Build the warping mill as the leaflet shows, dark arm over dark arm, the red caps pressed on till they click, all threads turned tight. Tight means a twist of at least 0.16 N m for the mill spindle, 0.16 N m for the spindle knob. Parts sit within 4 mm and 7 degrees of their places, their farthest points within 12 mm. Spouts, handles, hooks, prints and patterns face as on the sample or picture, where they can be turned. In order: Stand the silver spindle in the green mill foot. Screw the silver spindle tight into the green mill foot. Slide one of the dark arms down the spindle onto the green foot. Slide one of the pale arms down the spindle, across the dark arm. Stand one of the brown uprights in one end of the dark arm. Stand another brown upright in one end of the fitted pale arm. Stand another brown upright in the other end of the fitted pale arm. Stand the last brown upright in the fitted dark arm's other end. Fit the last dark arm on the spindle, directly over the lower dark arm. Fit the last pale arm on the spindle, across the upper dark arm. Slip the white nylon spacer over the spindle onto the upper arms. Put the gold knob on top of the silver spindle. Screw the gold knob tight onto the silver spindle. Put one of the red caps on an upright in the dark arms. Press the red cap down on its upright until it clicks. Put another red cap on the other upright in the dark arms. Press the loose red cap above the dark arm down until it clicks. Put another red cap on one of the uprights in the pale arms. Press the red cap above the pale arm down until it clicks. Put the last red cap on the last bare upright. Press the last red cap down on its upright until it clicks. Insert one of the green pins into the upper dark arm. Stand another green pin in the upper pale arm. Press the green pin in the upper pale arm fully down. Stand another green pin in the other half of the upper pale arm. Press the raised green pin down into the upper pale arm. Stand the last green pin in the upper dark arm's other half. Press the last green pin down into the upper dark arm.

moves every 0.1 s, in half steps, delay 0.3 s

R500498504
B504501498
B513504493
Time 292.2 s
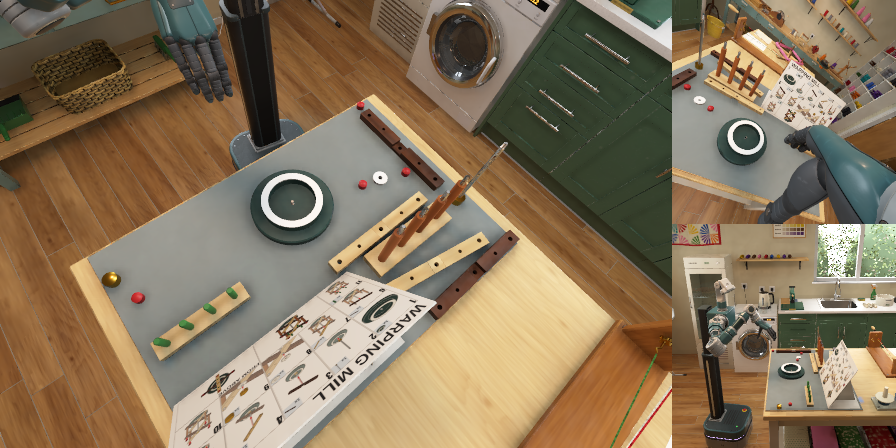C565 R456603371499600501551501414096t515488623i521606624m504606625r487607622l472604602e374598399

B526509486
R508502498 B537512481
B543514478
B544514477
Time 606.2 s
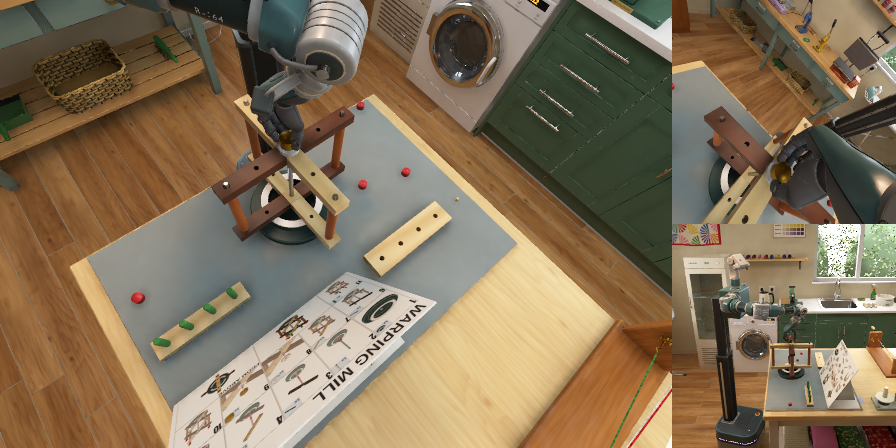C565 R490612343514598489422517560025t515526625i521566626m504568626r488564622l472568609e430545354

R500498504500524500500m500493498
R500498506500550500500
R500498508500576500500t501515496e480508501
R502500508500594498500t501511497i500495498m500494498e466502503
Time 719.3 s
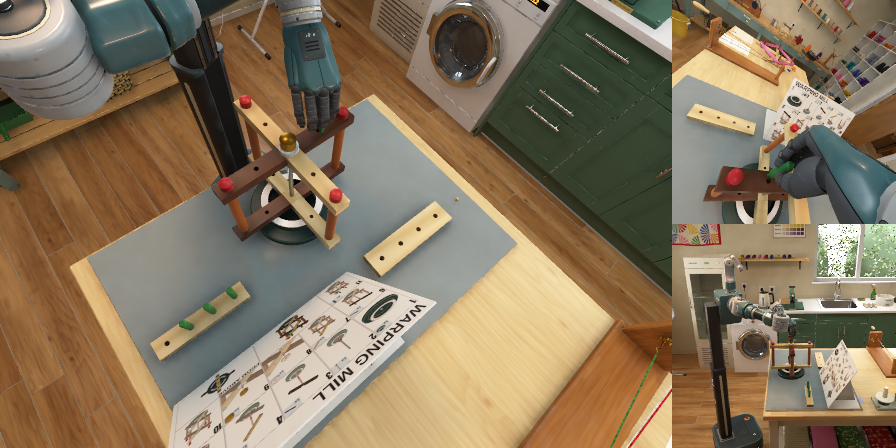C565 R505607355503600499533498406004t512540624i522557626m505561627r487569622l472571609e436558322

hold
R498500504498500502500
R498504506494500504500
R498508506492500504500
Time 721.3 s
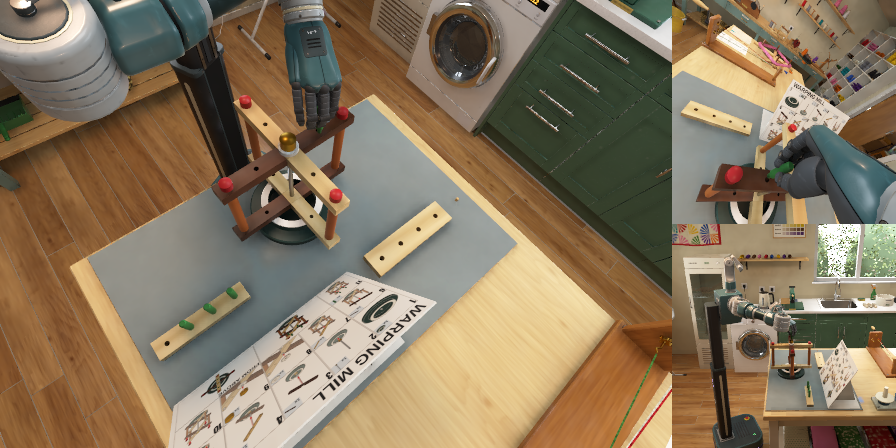C565 R504608355500600494534495406004t512539624i522557626m505560627r487569622l472571609e439559322

R498510504
R498512504
R498516502500500502500
R498518502
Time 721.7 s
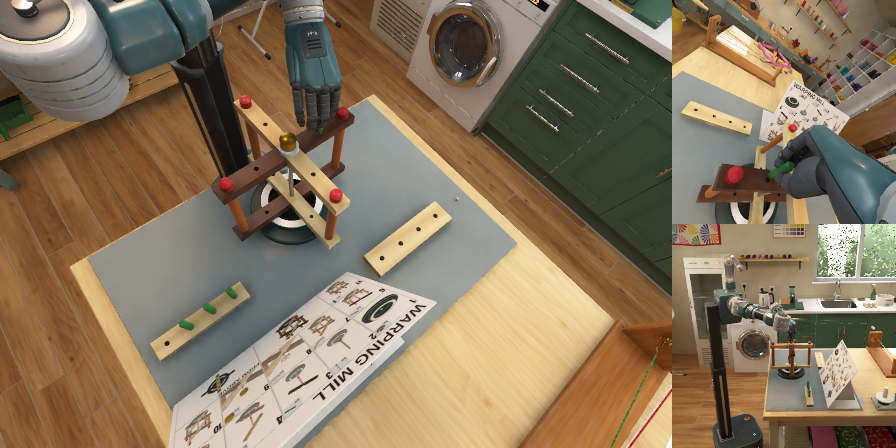C565 R505608355500600494534494406004t512539624i522557626m505560627r487569622l472571609e439559322

R498520504
R496522504
hold
hold
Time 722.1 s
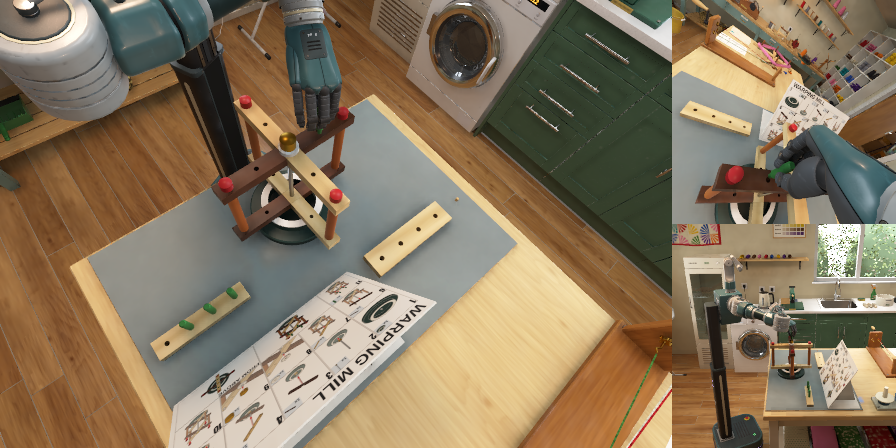C565 R505609355500600493533494406004t512539624i522556626m505560626r487569622l472571609e439559322

hold
R498502506
hold
R498500504
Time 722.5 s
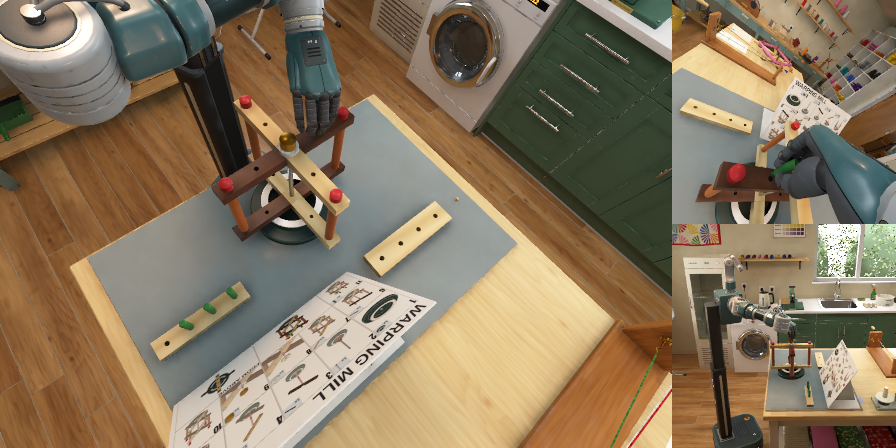C565 R504611355500600494534494406004t512539624i522556626m505560627r487569622l472571609e439560322

R498496504
R498490504
R498486504
R498486504
R500490502
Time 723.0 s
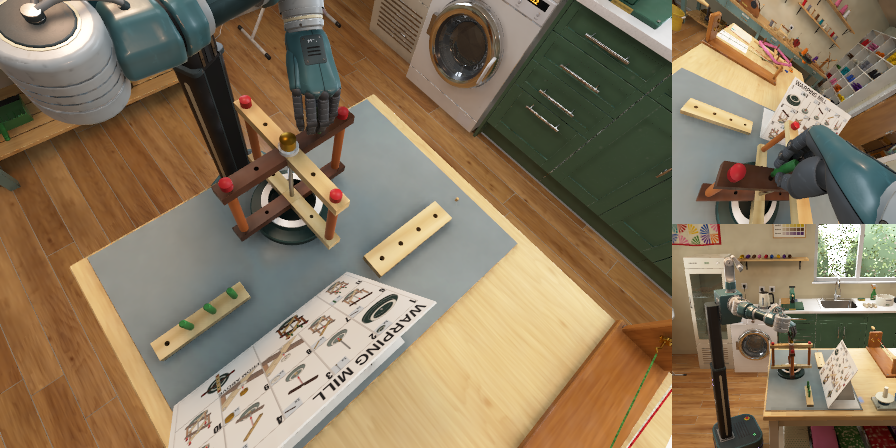C565 R504611355499600494534495406004t512539624i522556626m505560627r487569622l472571609e439560322

R500494502
hold
hold
hold
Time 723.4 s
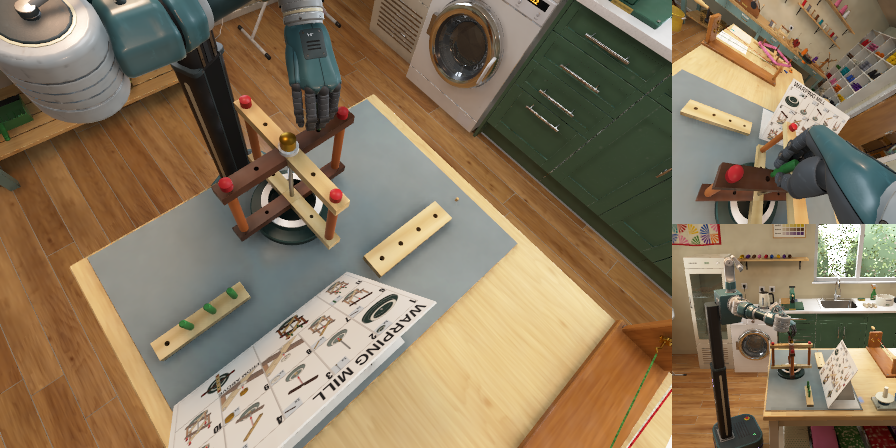C565 R504608355499600494534495406004t512539624i522556626m505560627r487569622l472571609e439559322

R498502504
R498506504498500500500
R500510504
R500512504498500500500e498496498
Re496496498
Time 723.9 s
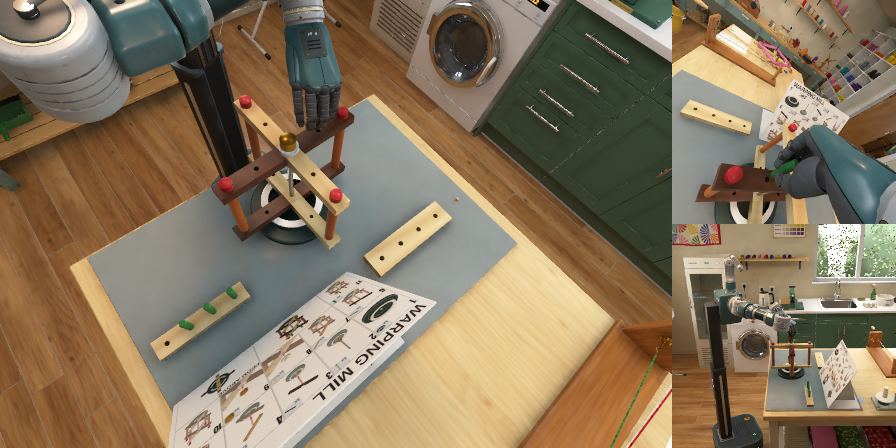C565 R504608355500600494534495406004t512539624i522556626m505560627r487569622l472571609e439559322

hold
hold
hold
R498500502498500498500
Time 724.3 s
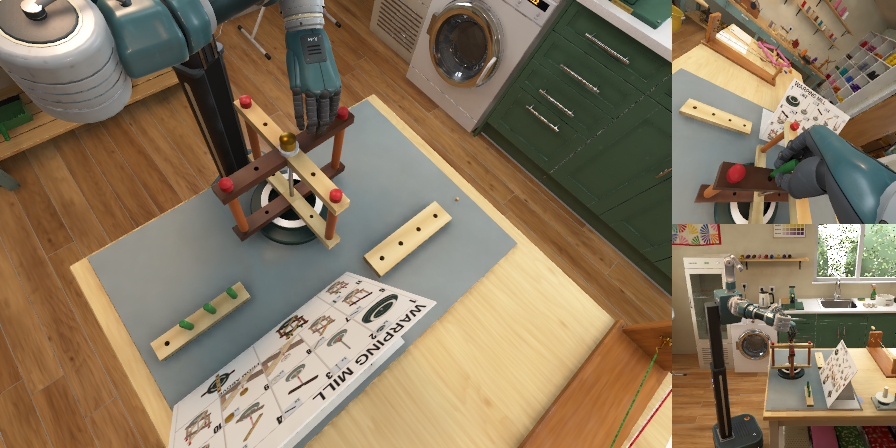C565 R505610355499600493534494406004t512539624i522556626m505560627r487569622l472571609e440559322

R500502504
R498504504498500500500
R500504504
R500504504
R498506502
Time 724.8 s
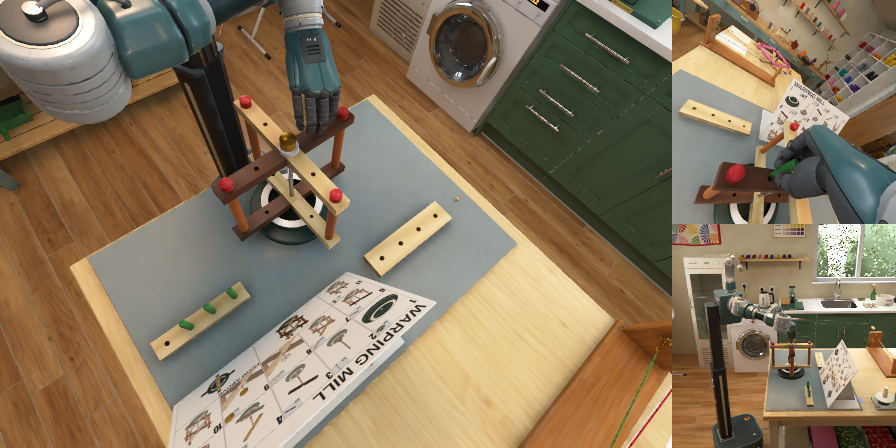C565 R504611355500600492534493406004t512539624i522556626m505560627r487569622l472571609e440560322

R498510502
R498512504
R498512504
R498512504
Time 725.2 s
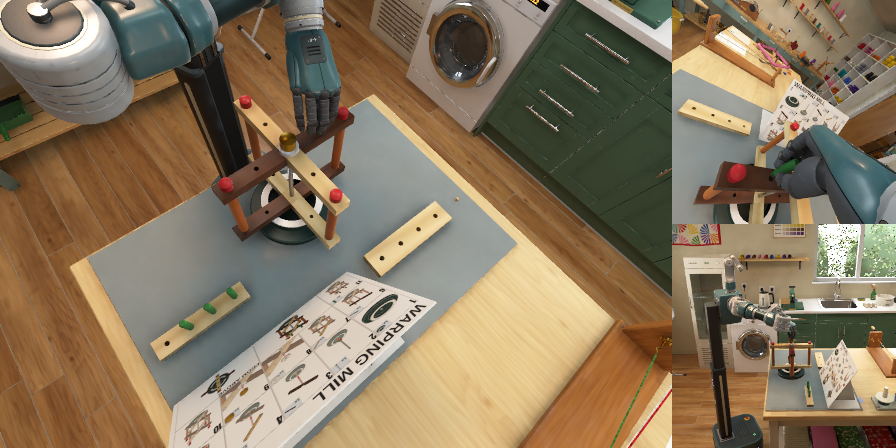C565 R504611355500600492534492406004t512539624i522556626m505560627r487569622l472571609e440560322

R498512504
R498510504
hold
hold
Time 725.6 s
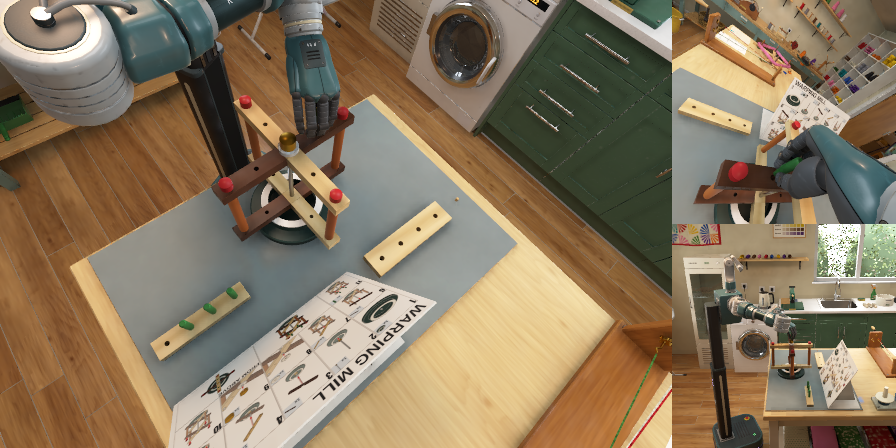C565 R504613355500600492534492406004t512539624i522556626m505560627r487569622l472571609e440561323

hold
R500504504
hold
R498506504
